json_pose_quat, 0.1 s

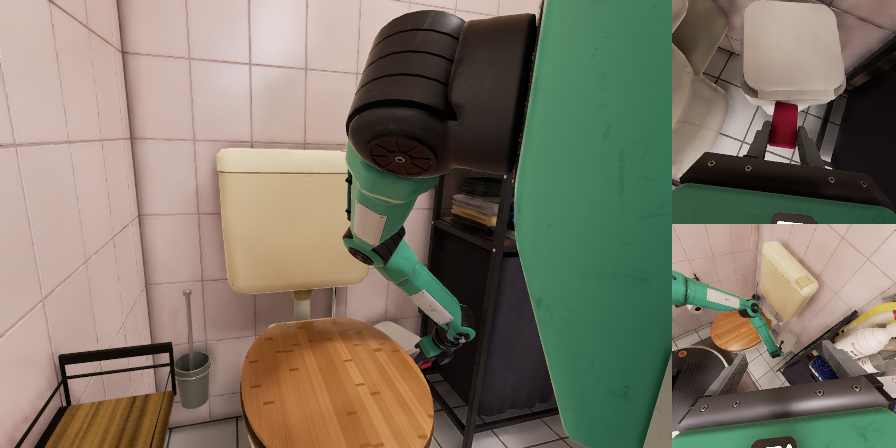R 478 18 1147, 17 73 -67, 91 15 40, 110. L 658 317 313, 30 42 -85, 81 -59 0, 37. Camera -259 164 932, 87 43 -24, 45 -89 4
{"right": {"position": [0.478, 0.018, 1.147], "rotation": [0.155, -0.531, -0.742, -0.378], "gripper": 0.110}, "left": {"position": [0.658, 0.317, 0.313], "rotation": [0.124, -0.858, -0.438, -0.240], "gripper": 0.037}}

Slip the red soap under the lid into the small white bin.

{"left": {"position": [0.659, 0.320, 0.327], "rotation": [0.125, -0.857, -0.438, -0.240], "gripper": 0.028}}
